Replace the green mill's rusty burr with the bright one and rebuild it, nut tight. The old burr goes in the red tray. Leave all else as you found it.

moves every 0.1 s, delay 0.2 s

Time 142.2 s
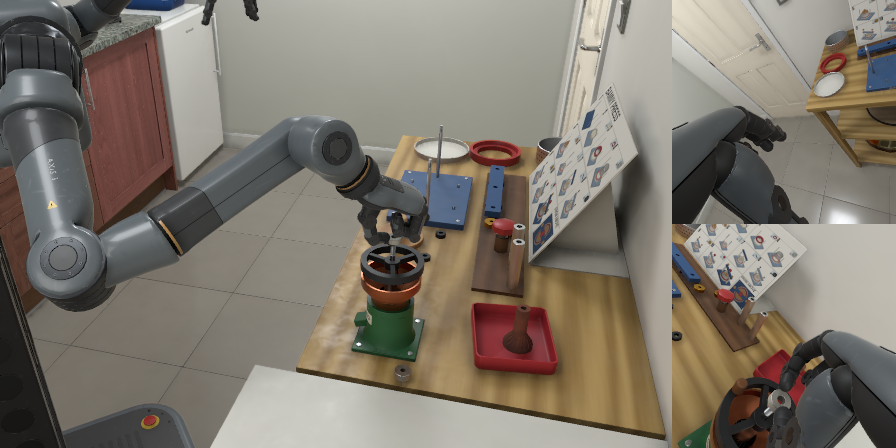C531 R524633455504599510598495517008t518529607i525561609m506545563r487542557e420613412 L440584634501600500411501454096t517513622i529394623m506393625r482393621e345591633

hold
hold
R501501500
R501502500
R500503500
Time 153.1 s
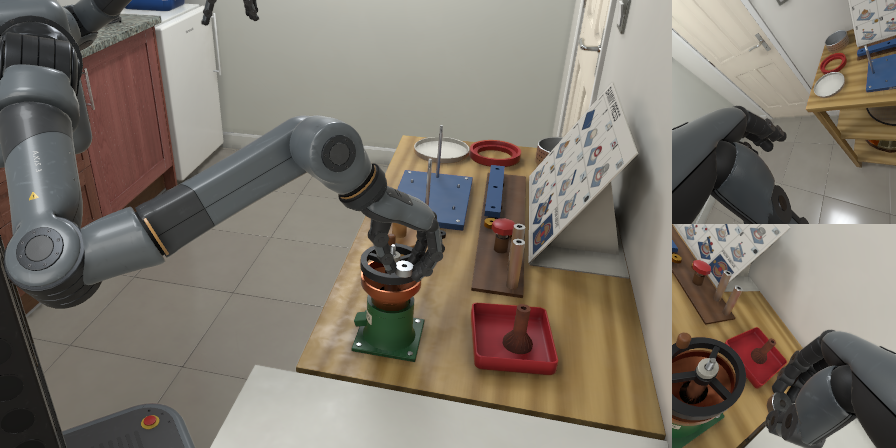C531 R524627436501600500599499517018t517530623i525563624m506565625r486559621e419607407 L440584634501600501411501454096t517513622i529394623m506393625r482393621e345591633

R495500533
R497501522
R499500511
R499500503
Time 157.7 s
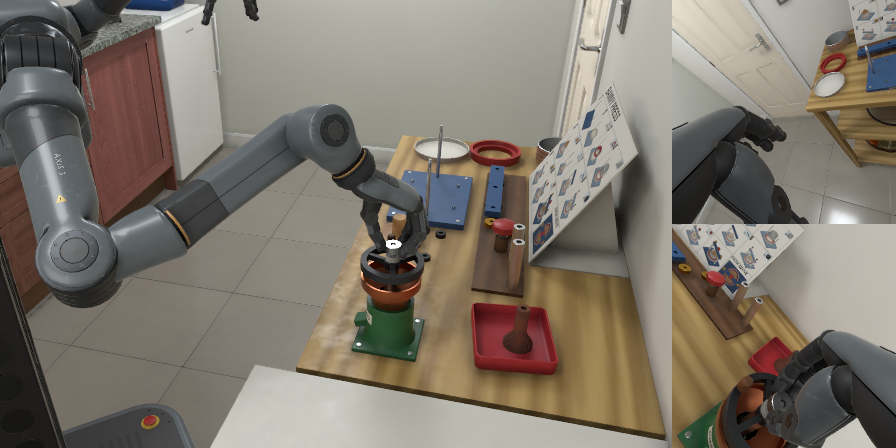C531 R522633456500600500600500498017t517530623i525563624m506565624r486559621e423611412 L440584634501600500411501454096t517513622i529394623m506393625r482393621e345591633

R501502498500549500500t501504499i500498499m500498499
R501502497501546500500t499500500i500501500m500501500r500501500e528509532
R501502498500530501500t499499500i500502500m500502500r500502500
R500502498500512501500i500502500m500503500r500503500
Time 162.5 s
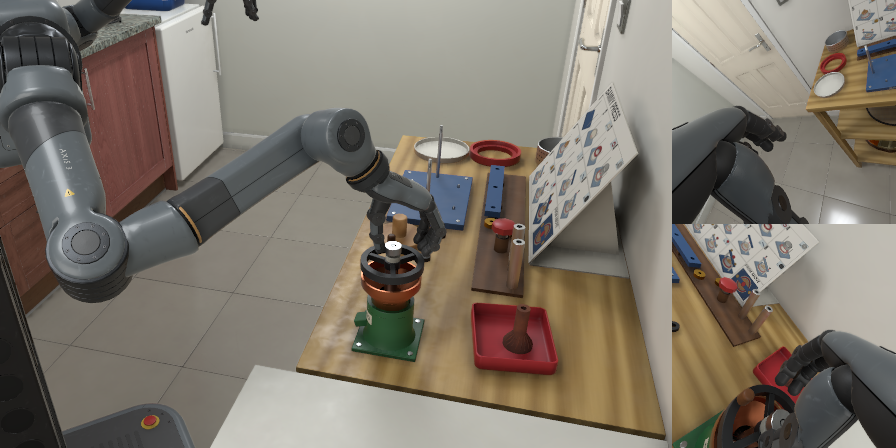C531 R527635459500600500598500517047t517511624i526575624m506575625r485575621e427609412 L440584634501600500411501454096t517513622i529394623m506393625r482393621e345591633

R486500492t500504500 L501499499
R490500482t498502500 L500499499
R500499477
R512500483
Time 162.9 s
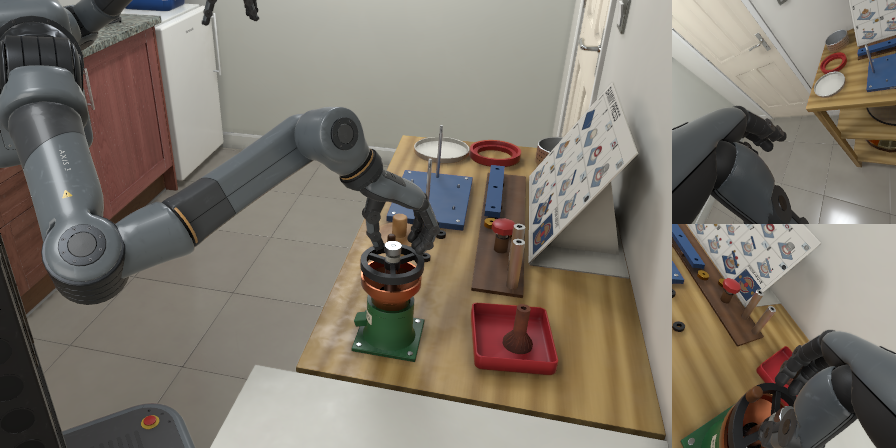C531 R524635459500600500598500517040t519518624i526575624m506575625r485575621e425609411 L440584635501600500411501454096t517513622i529394623m506393625r482393621e345591633

R517500494
R510500504
R500500510
R495500514t502503500
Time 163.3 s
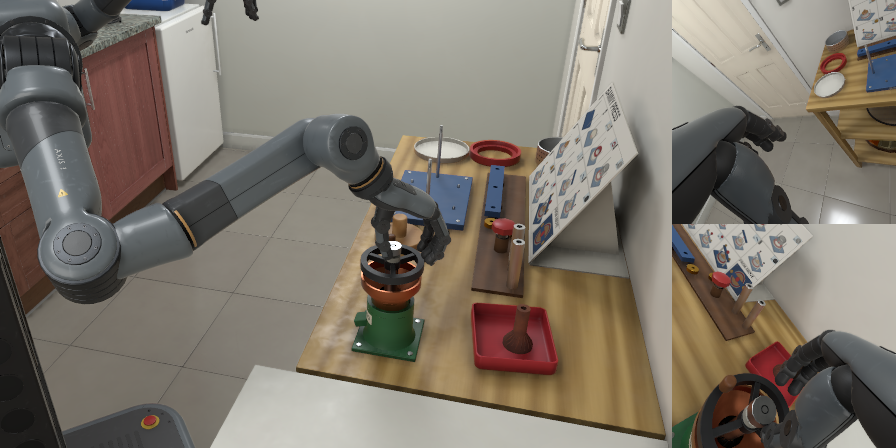C531 R528635453500600500598500517042t516517624i526575624m506575625r485575621e425608411 L440584634501600501411501454096t517513622i529394623m506393625r482393621e345591633

R496499516t504504500
R500500517t505506500
R502500516t505508500 L501501502
R496500506t503510499
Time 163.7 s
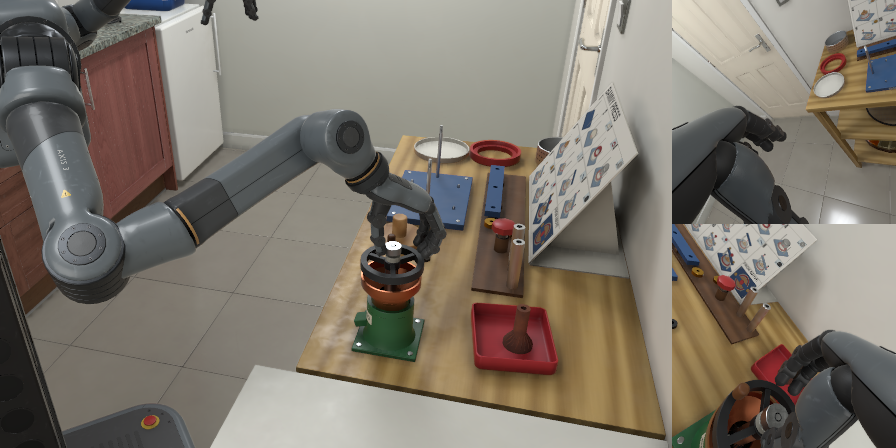C531 R526635457500600500599500517046t515513624i526575624m506575625r485575621e426609411 L439583634501600501411501454096t517513622i529394623m506393625r482393621e346591633

R488501495
R489500482 L500499498
R499499476t499498500
R511499483t498497501
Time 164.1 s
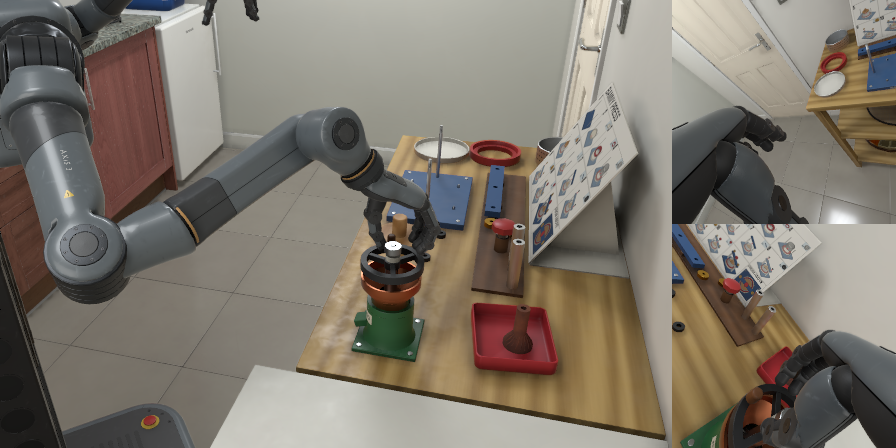C531 R524635459500600500598500517037t519522623i526575624m506575625r485575621e425609412 L440584635501600500411501454096t517513622i529394623m506393625r482393621e345591633

R518500494
R511500504t499498500
R500500510
R495500514
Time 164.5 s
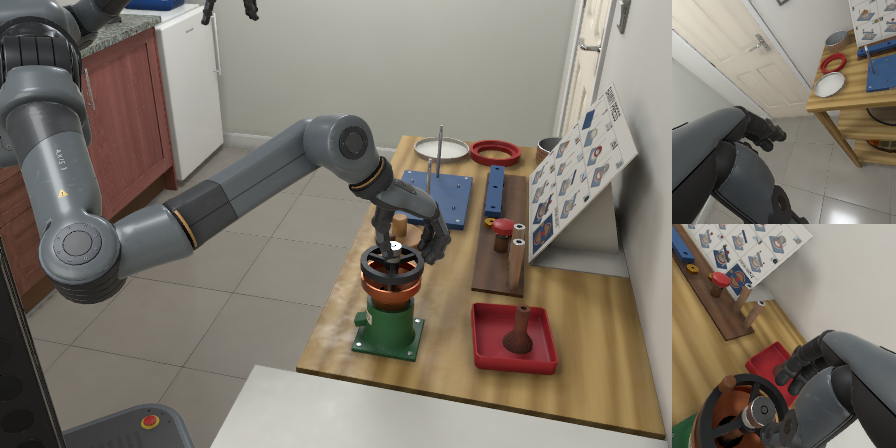C531 R528635453500600500598500517042t516517624i526575624m506575625r485575621e425608411 L440584634501600501411501454096t517513622i529394623m506393625r482393621e346591633

R495500516t504504500
R499500518t505506500 L499501502
R501500516t505508500
R494500501t503510500e494498496
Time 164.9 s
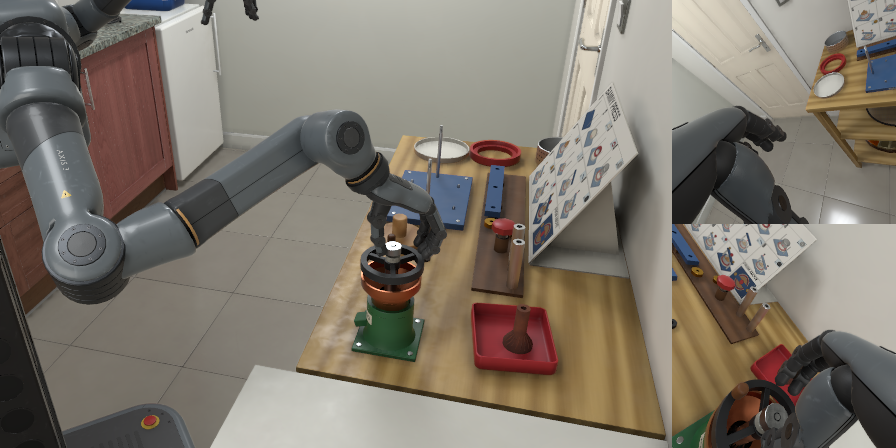C531 R526635457500600500599500517046t515513624i526575624m506575625r485575621e426609411 L440583634501600501411501454096t517513622i529394623m506393625r482393621e346591633

R485500487500496500500
R485500485500477500500t500505500 L500498497
R493500492500457500500t499501500i500498501m500497500r500497500 L499498497
R500499498499448500500t498498500i500496500m500495500r500495500e513480492
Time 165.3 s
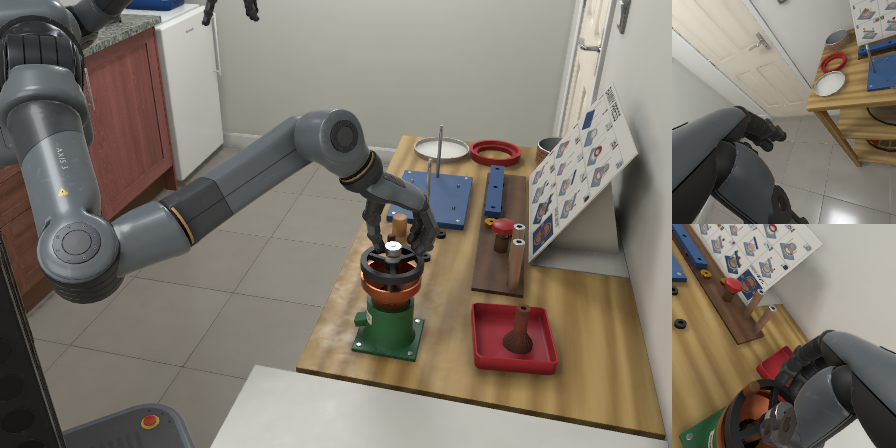C531 R523635457500600500597500524037t519522624i526575624m506575625r485575621e424608410 L440584635501600500411501454096t517513622i529394623m506393625r482393621e345591633

R502499501499449500500t498497500i500495500m500495500r500495500
R502498502500467500500i499494500m500495500r500495500
R501498501501487500500m500495500r500495500
Ri499495500m500495500r500495500
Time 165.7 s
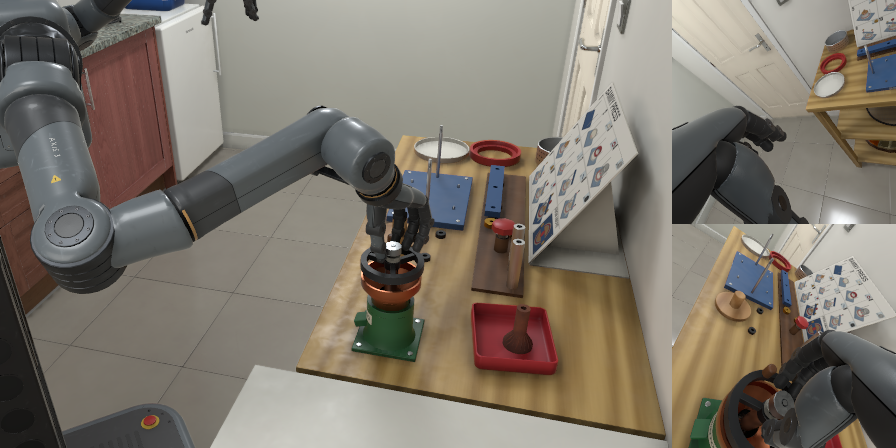C531 R522635456500600499559500581033t517520624i526570625m506570625r485570621e427601407 L440584634501600500411501454096t517513622i529394623m506393625r482393621e346591633

Ri499494500m500494500r500495500
Ri499494500m500494500r500495500
Ri499494500m500499500r500495500
Rt500507499i500497499m500498499r500495500
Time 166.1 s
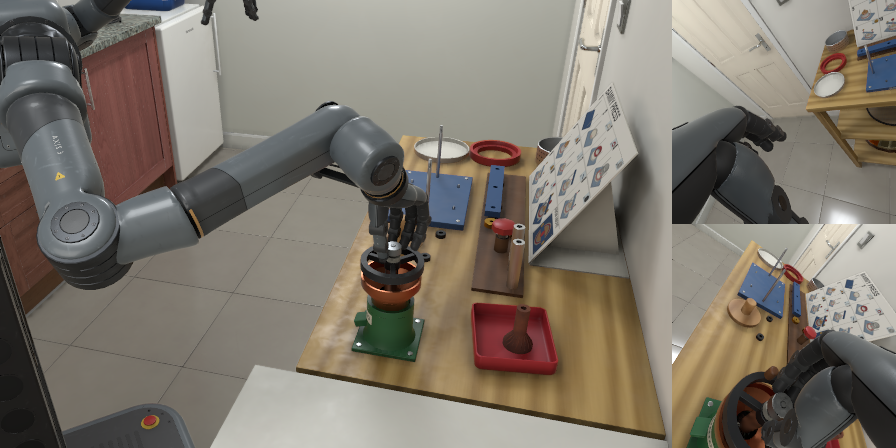C531 R522634456500600500554500584028t517520624i525564625m506565625r486564621e429600407 L440584634501600501411501454096t517513622i529394623m506393625r482393621e346591633

Rt501515497i500494497m500497498
Rt502522494i499490495m500494497
Rt502520494i499488495m500494497
Rt501512497i499490497m500494498r500498500
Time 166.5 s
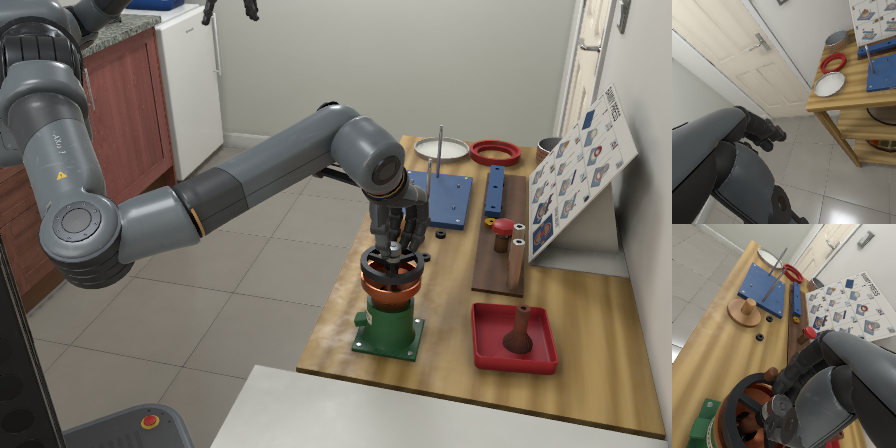C531 R522634456500600500554500584019t517527623i525561624m506563625r486558621e429600407 L440584634501600500411501454096t517513622i529394623m506393625r482393621e346591633

Rt501514497i499489497m500493498
Rt502516496i499488497m500492498r500498500
Rt502512497i499490497m500494498
hold
Rt502513496m500493497
Rt502516496i499488496
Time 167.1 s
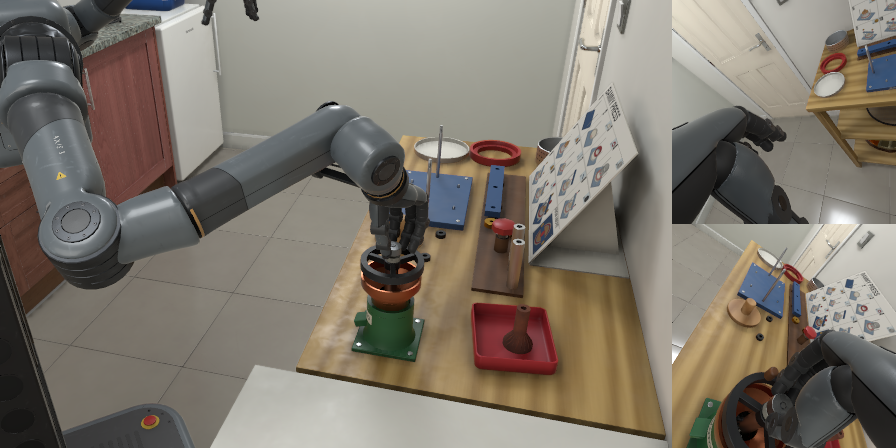C531 R522634456500600500554500584018t517528623i525561625m506562625r487556621e429600407 L440584634501600500411501454096t517513622i529394623m506393625r482393621e346591633

R499500499500502500500t502519494i499487495m500492497
R500500499500513500500
R500501499500525500500
R500500499500531500500
R500501499500532500500
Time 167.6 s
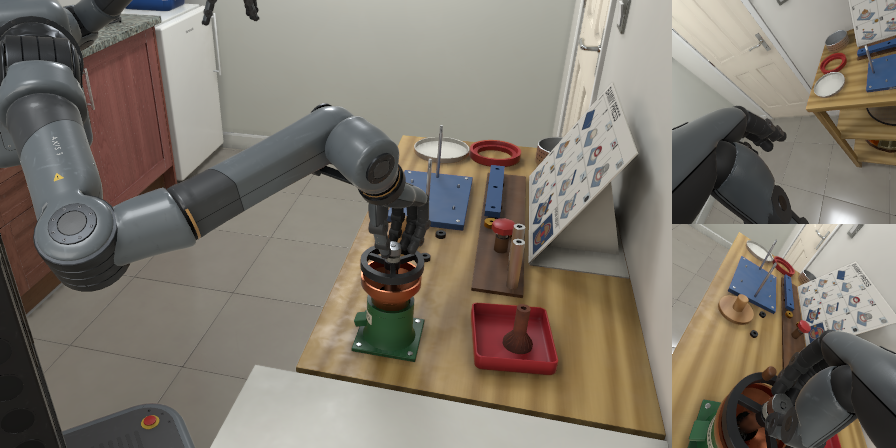C531 R523634456500600500565500576017t517528623i525561625m506562625r487556621e428601407 L440584634501600500411501454096t517513622i529394623m506393625r482393621e346591633

R500501499501532500500
R500501499501532500500
R500501499500532500500
R500501498500532500500
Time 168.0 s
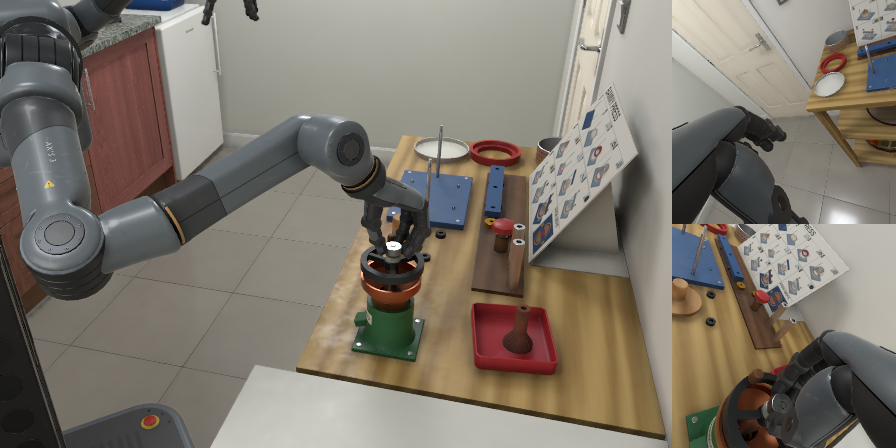C531 R523634456500600500592500538017t517528623i525561625m506563625r487556621e423604406 L440584634501600500411501454096t517513622i529394623m506393625r482393621e346591633

R501501498500532501500
R501501498501532501500
R500501497501532500500
R500501497500532500500
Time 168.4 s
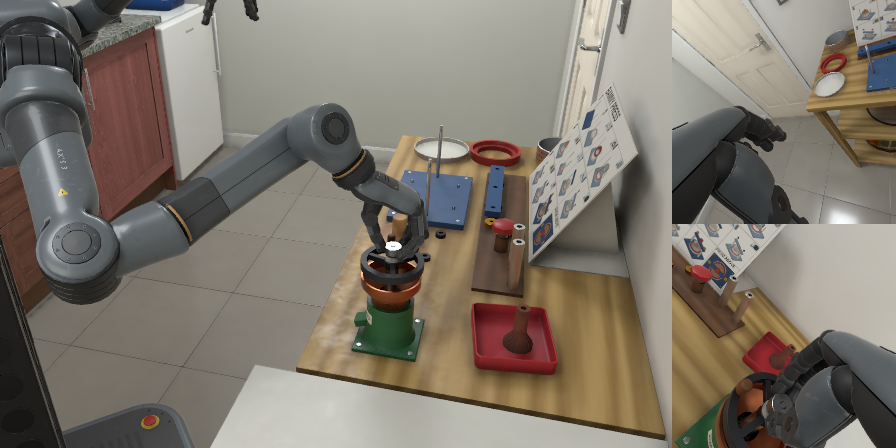C531 R523634456500600500600500491017t517528623i525561625m506562625r487556621e424608410 L440584635501600500411501454096t517513622i529394623m506393625r482393621e346591633

R500501497500532501500
R500501497500532501500
R500501496500532500500
R500500496500530500500
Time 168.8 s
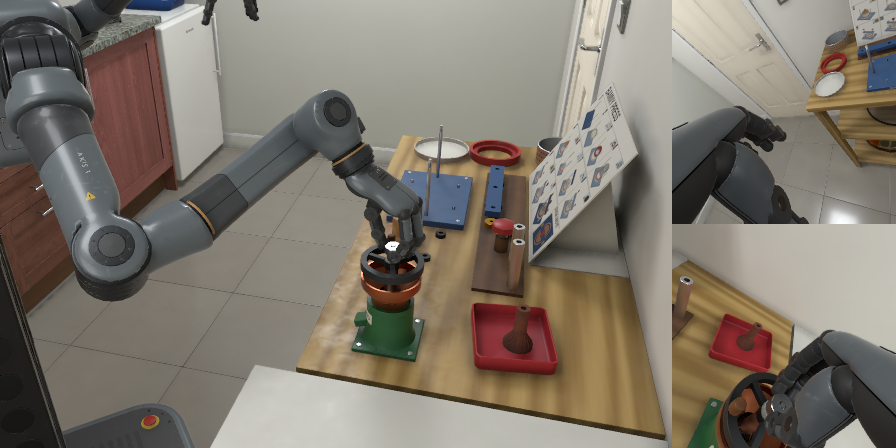C531 R523634456500600500585500447017t518528623i525561624m506562625r487556621e430613417 L440584635501600500411501454096t517513622i529394623m506393625r482393621e346591633

R500500497500519501500
hold
hold
hold
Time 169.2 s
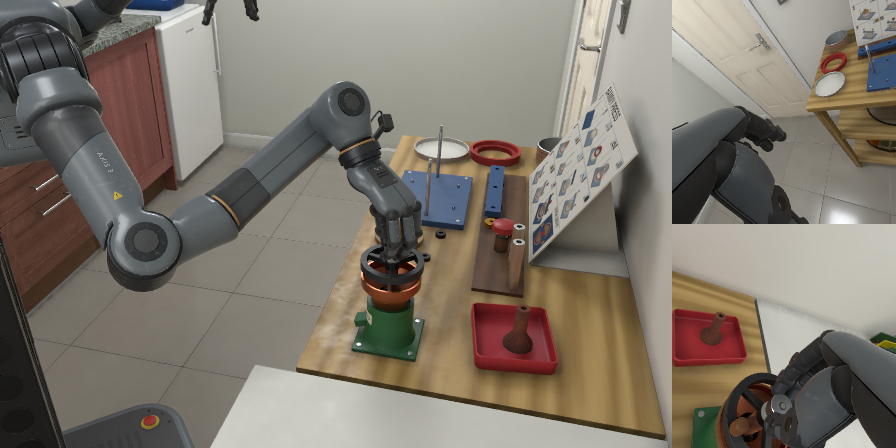C531 R523634456500600500561500421017t518527623i525560624m506561624r487556621e437616426 L440584635501600500411501454096t517513622i529394623m506393625r482393621e345591633

R499500499500500500500
hold
hold
Rt500520494
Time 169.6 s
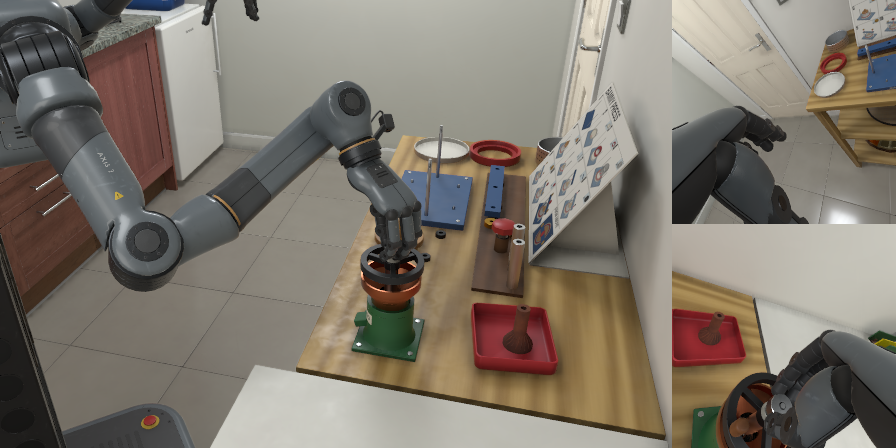C531 R523634456500600499561499420017t518527623i525560624m506561624r487556621e438616427 L440584635501600500411501454096t517513622i529394623m506393625r482393621e346591633

Rt500517495i499490496m500495497
Rt500507499i500496499m500498499
Rt500499500i500501500m500500501
Ri500501500m500501500r500501500
Rt500499500i500501500m500502500r500503500
R500500499t500498500i500502500r500504500
Rt500496500i500505500m500505500r499506500
Rt500491500i501513500m500511500r499513500
